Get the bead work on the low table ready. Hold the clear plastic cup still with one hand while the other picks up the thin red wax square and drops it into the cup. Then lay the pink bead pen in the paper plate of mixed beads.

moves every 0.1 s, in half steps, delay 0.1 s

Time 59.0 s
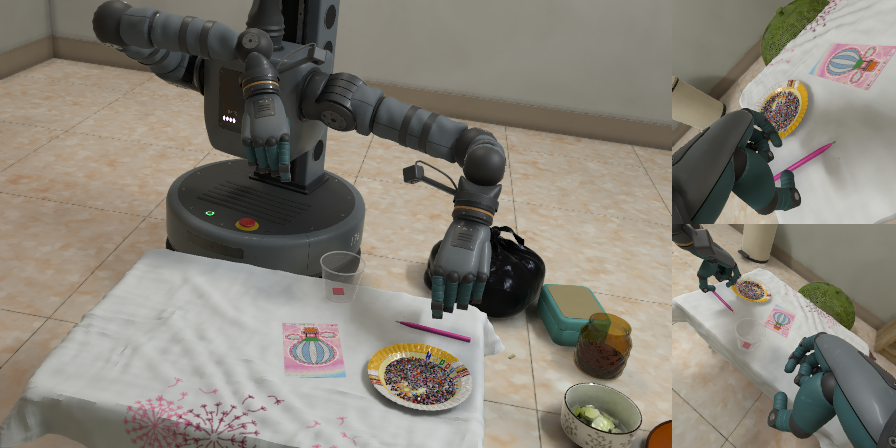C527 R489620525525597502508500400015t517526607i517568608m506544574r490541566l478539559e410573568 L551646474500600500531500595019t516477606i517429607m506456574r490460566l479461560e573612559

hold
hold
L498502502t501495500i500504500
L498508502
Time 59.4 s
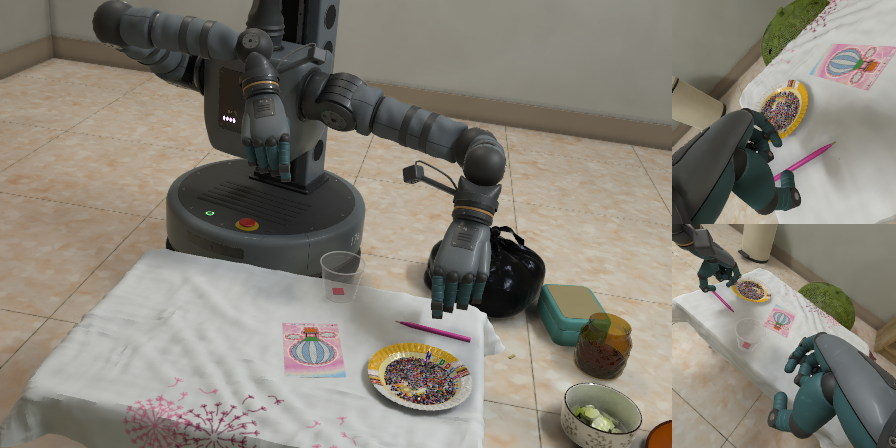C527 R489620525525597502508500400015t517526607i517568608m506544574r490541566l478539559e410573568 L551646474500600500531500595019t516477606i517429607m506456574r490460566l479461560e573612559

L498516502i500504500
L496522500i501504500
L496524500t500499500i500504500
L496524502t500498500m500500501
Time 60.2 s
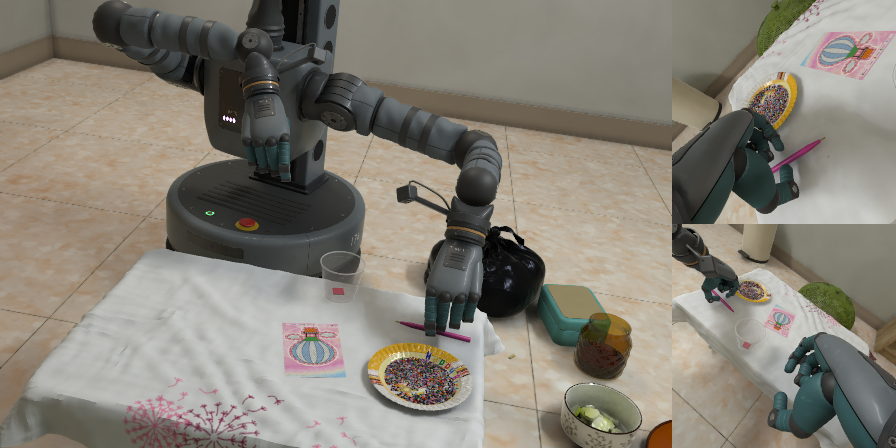C527 R489620525525597502508500400015t517526607i517568608m506544574r490541566l478539559e410573568 L549655473500600500531500595008t517470606i518436607m506457574r490460566l479461559e573614560

L500506502t500493498i501507498m500500498r500500498l500499498
L500502500t500500501i500499501m500500501r500500501l501500500
Lr500500501
L500500502
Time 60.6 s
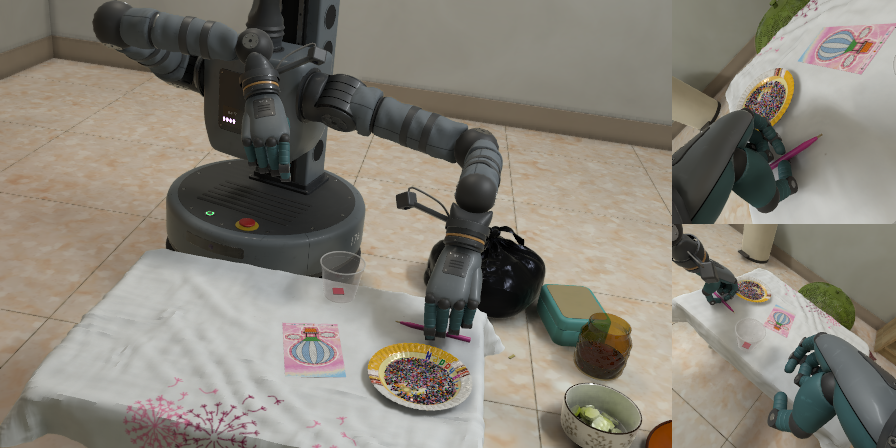C527 R489620525525597502508500400015t517526607i517568608m506544574r490541566l478539559e410574569 L549657473500600500531500595001t518465605i519441606m506457573r490460565l479461558e573613560

hold
hold
Lt500497500i500503500
Lt500495500i501505500
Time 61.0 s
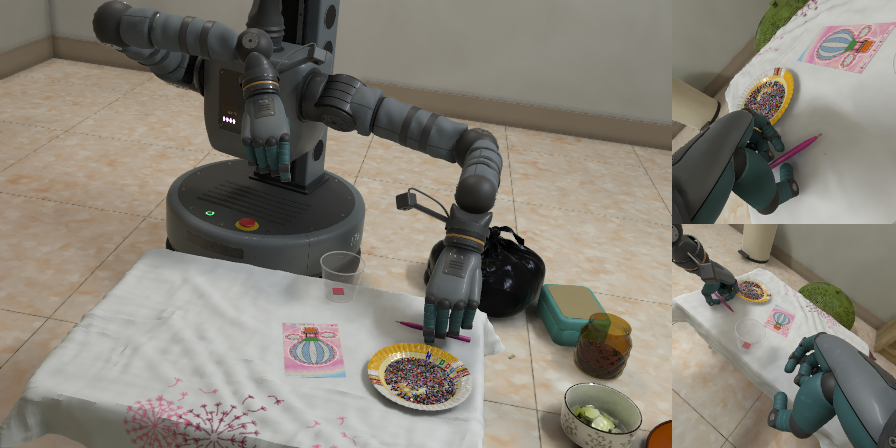C527 R489620525525597502508500400015t517526607i517568608m506544574r490541566l478539559e410574569 L550657473500600500531500595007t518469606i518437608m507457575r490459566l479461559e573613560

Li501505500
Li501505500
Li500505500
Lt500499500i500505500
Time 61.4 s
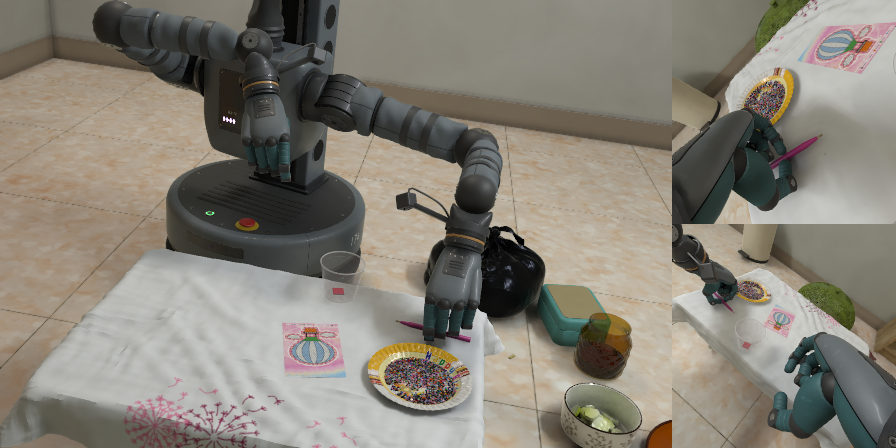C527 R489620525525597502508500400015t517526607i517568608m506544574r490541566l478539559e410574569 L550657473500600500531500595000t518464607i519443608m507457575r490459566l479461559e573613560

Lt500502500i500501500
Lt500499498i501503498m500500499r500500499
Lt500496498i501505497m500500497r500500497l500499498
Ll500500497
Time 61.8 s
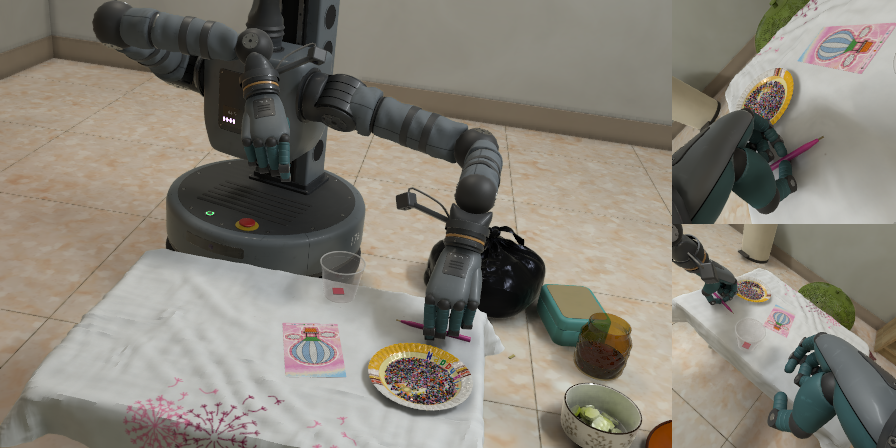C527 R489620525525597502508500400015t517526607i517568608m506544574r490541566l478539559e410574569 L550657473500600500531500595000t518465606i519446608m507457574r490459565l479461559e573613560

Lm500500497r500500497
Lt501496498i501505498m500500497r500500497l500500498
Lt501495497i501505497m500500497r500500497l501499498
Lt501494498i501506497m500500497r500500497l501499498
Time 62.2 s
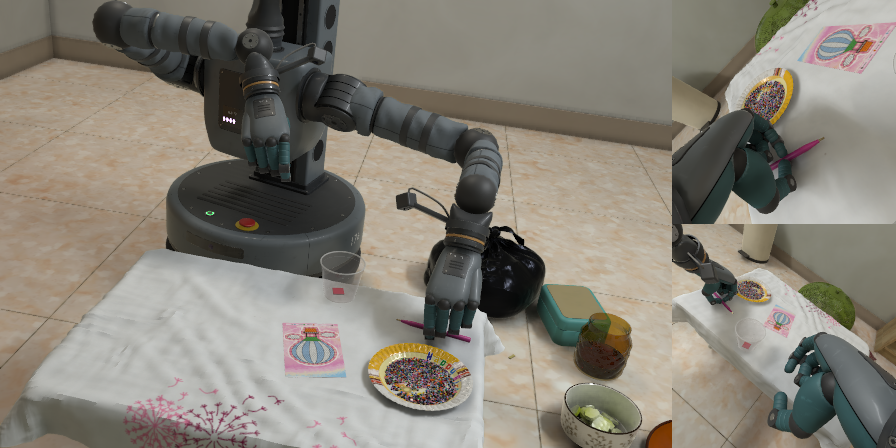C527 R489620525525597502508500400015t517526607i517568608m506544574r490541566l478539559e410574569 L550657473500600500531500595000t518464606i519446608m507457570r490460561l479461556e573613560

L500496502
L500494502t500494497m500500497r500499497l500500498
L498488500
L498480500i501507496m500500497l500499498
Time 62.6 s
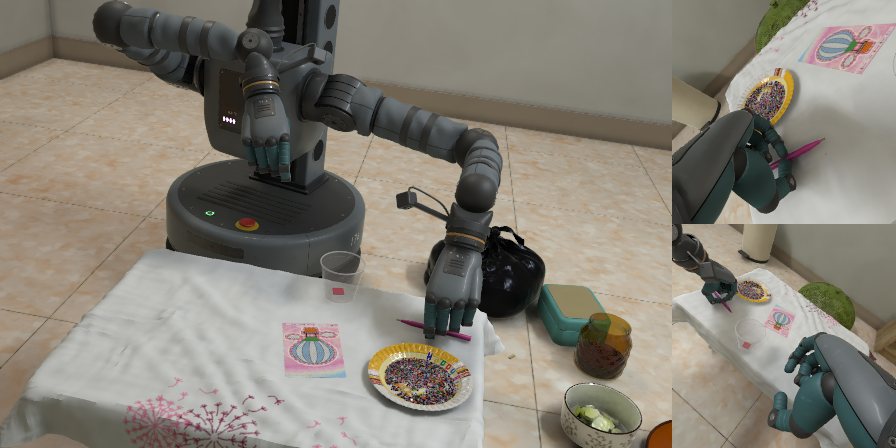C527 R489620525525597502508500400015t517526607i517568608m506544574r490541566l478539559e410574569 L550656473500600500531500595000t518464606i519446608m507457566r490459558l479460553e574613560

L497472492
L493466481t501494497m500499498r499499499l500499499
L489468463
L484472445
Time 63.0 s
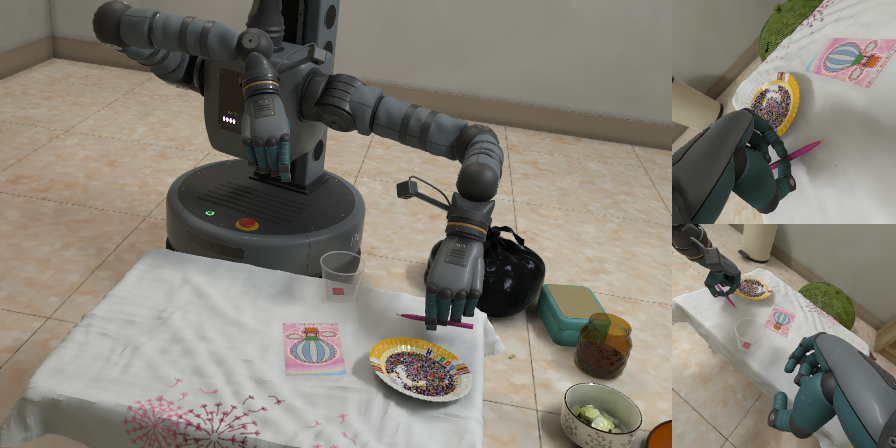C527 R489620525525597502508500400015t517526607i517568608m506544574r490541566l478539559e410574569 L548650470500600500531500595000t517464606i519446608m507456564r490458557l479459552e573611558

L481482431m500499499r500499499l500499499
L477494420500500500500
L477502422
L481506431e423472427
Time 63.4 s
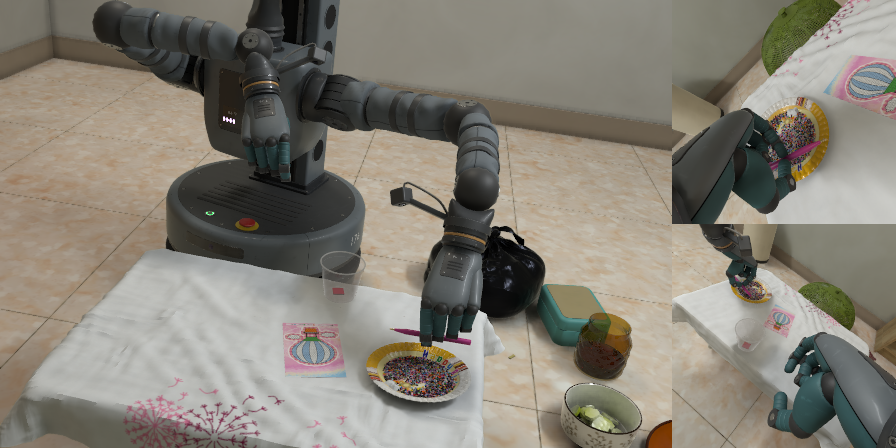C527 R489620525525597502508500400015t517526607i517568608m506544574r490541566l478539559e410574569 L544648454500600501531499595000t517464606i519447608m507455563r490457556l478458551e563596544

L485506449
L490502467
L495504486
L498500496
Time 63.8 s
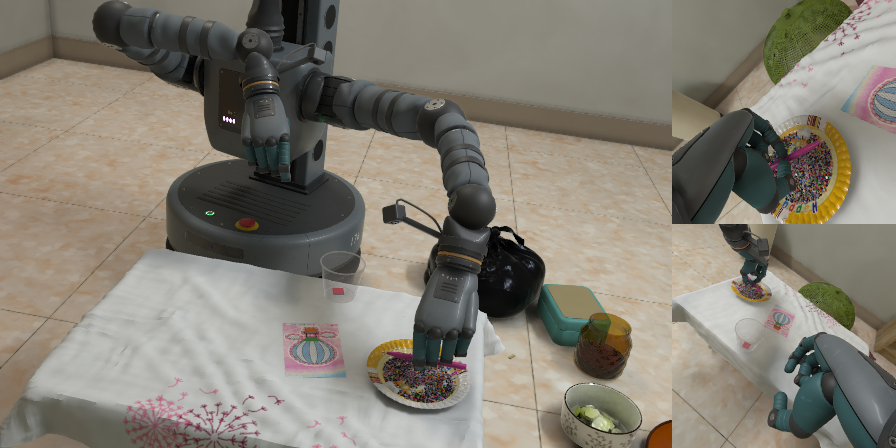C527 R489620525525597502508500400015t517526607i517568608m506544574r490541566l478539559e410573569 L541649444500600500531500595000t517464606i519447608m507455563r490457556l478458551e550593532

hold
hold
hold
L500502504
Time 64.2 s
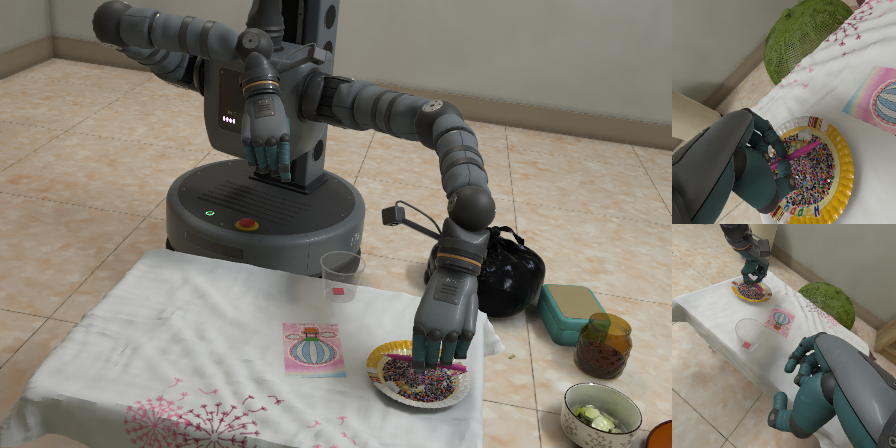C527 R489620525525597502508500400015t517526607i517568608m506544574r490541566l478539559e410573569 L541649443500600500531500595000t517464606i519447608m507455563r490457556l478458551e549593531

L498504506
L495508508500500504500
L495514508502500506500
L497518510502500504500
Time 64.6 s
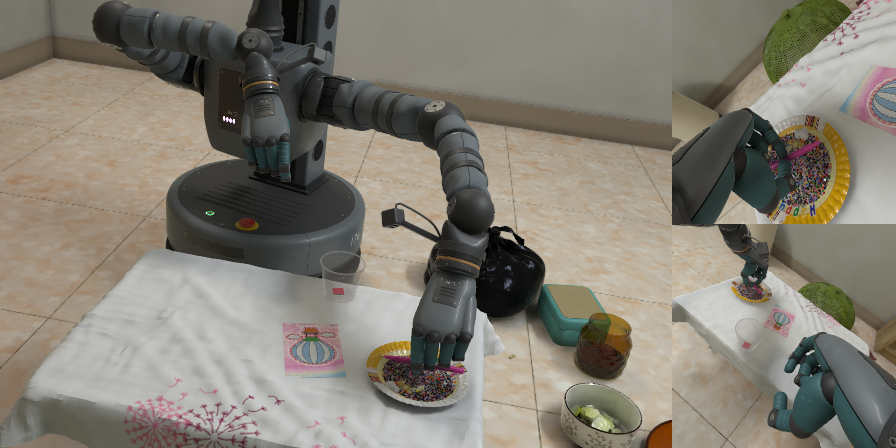C527 R489620525525597502508500400015t517526607i517568608m506544574r490541566l478539559e410573569 L541651444498600500531500595000t517464606i519447608m507455563r490457556l478458551e550593532

L497516510502498504500
L497510508502500504500
L496506506
L498502504500500502500
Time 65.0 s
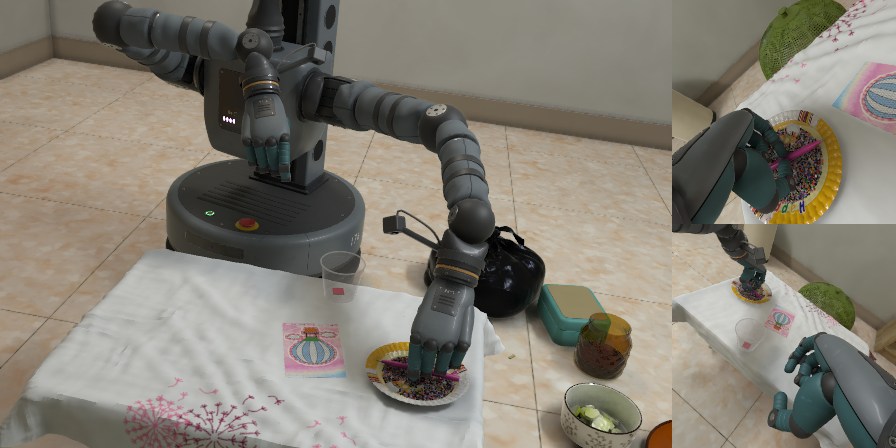C527 R489620525525597502508500400015t517526607i517568608m506544574r490541566l478539559e410573569 L540655446495600502531500595000t517464606i519447608m507455563r490457556l478458551e551595532

hold
hold
hold
Lt500496498i501504498
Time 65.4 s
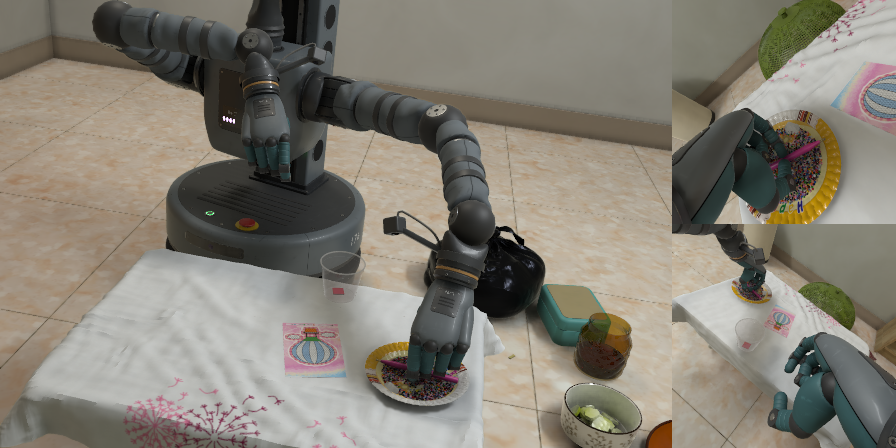C527 R489620525525597502508500400015t517526607i517568608m506544574r490541566l478539559e410573569 L540655446494600502531500595000t517464606i519447608m507455563r490457556l478458551e551595532

Lt500499500i500501500
Lt500501500i500499500
Lt500502500i500498500
Lt500503500i500498499
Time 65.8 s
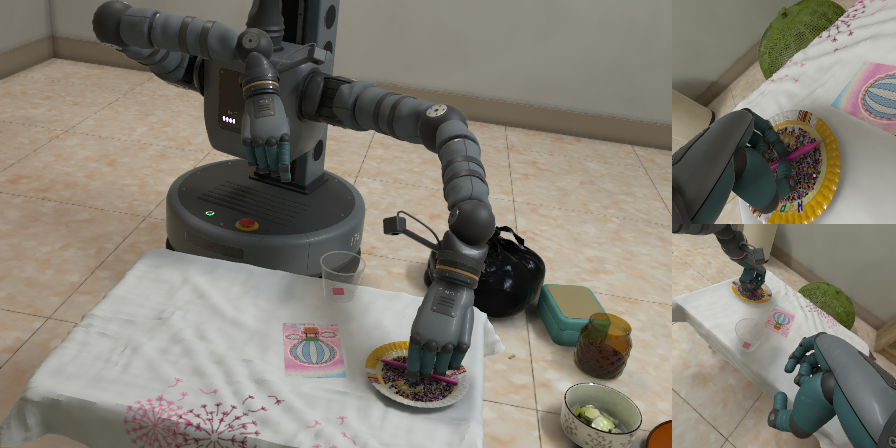C527 R489620525525597502508500400015t517526607i517568608m506544574r490541566l478539559e410573569 L540655446494600502531500595000t517464606i519446609m507455563r490457556l478458551e551595532

Lt500503500i499497500
Lt500507500i499491499m500501504r500502502l500501501
Lt500507501i499491500m500501506r500502506l501502505
Lt500503501m500500506r500500505l500502503
